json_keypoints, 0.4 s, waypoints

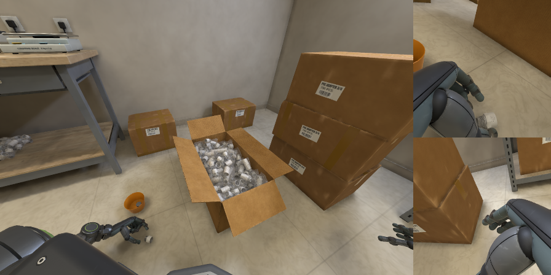R 626 -567 324, 51 59 -63, 67 -73 -15, 114, tips 18 -13 147, 25 124 148, 5 125 149, -15 125 145, -33 123 122. L 299 489 71, 3 -75 -66, -98 -14 13, 33, tips 18 -21 148, 18 -91 149, 7 -52 89, -12 -48 79, -25 -46 71. Camera 133 33 955, 76 31 -57, 37 -93 0
{"right": {"points": [565.0, -638.2, 399.2, 581.1, -518.1, 334.2, 670.5, -616.1, 313.9], "thumb": [17.8, -12.6, 147.0], "index": [25.1, 124.1, 148.4], "middle": [4.7, 124.6, 149.1], "ring": [-14.9, 125.1, 144.7], "little": [-33.4, 122.9, 122.4]}, "left": {"points": [295.6, 578.6, 149.8, 272.6, 484.8, 73.8, 324.6, 492.4, 67.2], "thumb": [18.0, -20.6, 148.1], "index": [18.2, -91.1, 149.0], "middle": [7.3, -51.5, 88.5], "ring": [-11.5, -48.1, 78.9], "little": [-25.4, -46.1, 70.9]}}

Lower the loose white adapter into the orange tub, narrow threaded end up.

{"right": {"points": [565.0, -638.2, 399.0, 581.1, -518.2, 334.0, 670.5, -616.2, 313.7]}, "left": {"points": [282.9, 583.3, 143.2, 272.5, 487.9, 66.5, 324.7, 497.1, 66.3], "index": [18.2, -91.4, 149.1], "middle": [7.3, -51.6, 88.8], "ring": [-11.6, -48.2, 79.0], "little": [-25.2, -46.0, 70.8]}}
